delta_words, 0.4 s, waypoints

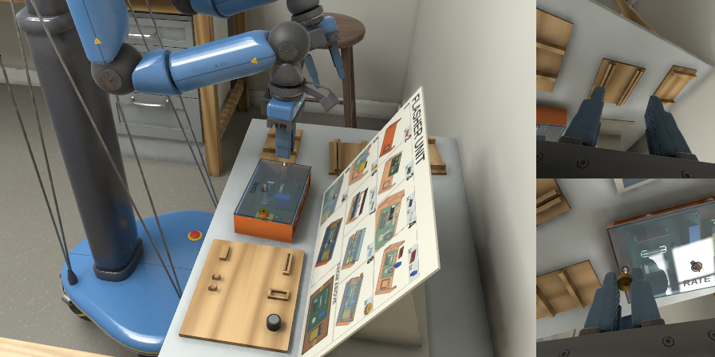R 34 604 863, -1 100 -1, -31 -1 -95, 16. L 134 542 1048, 35 90 -25, 94 -32 16, 46. Base. Camera 695, 0 62 79, 100 0 0

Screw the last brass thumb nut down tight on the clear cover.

R left 1 down 4 near 1 tipaway 0 close 16 L right 0 B500500500
